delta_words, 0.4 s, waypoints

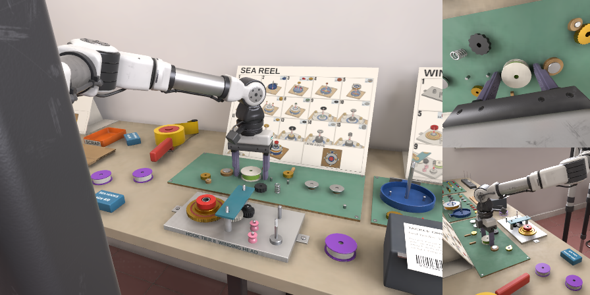R 61 398 773, 0 100 0, -94 0 35, 70. Base. Camera 411, -2 38 92, 100 5 0

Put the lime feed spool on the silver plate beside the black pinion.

R right 0 tipaway 0 close 40 B500500500
